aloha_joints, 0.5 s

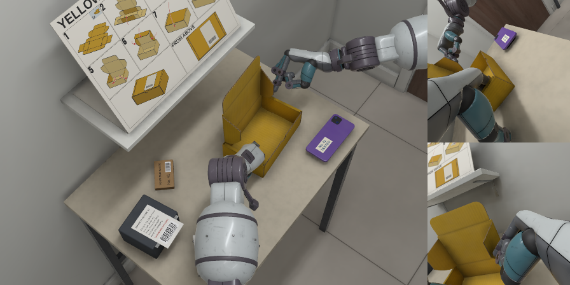R joints 122 58 -93 107 56 -17 93, 843 -114 132, 17 81 -56, 98 -10 15, 0, tips 29 54 100, 26 60 154, 9 54 93. L joints 108 49 -72 102 89 -56 -47, 791 118 24, 35 1 -94, -3 100 0, 82, tips 21 -10 153, 30 -120 153, 6 -106 154. Torso joints 281. Base. Camera 323 662 1338, 38 -37 -85, -75 -66 -5
[1.886, 0.848, -1.253, 1.778, 1.556, -0.985, -0.822, 0.69, 0.021, -0.010, 0.153, 0.030, -0.120, 0.153, 0.006, -0.106, 0.154, 2.132, 1.020, -1.631, 1.862, 0.973, -0.304, 1.628, 0.00, 0.029, 0.054, 0.100, 0.026, 0.060, 0.154, 0.009, 0.054, 0.093, 0.281, 0.000, 0.000, 0.000]

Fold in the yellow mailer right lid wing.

[1.891, 0.825, -1.290, 1.766, 1.502, -1.012, -0.802, 0.65, 0.022, -0.011, 0.153, 0.035, -0.110, 0.155, 0.006, -0.106, 0.154, 1.853, 0.948, -1.336, 1.943, 0.340, -0.546, 2.093, 0.00, 0.030, 0.055, 0.099, 0.026, 0.059, 0.153, 0.009, 0.054, 0.093, 0.282, 0.000, 0.000, 0.000]
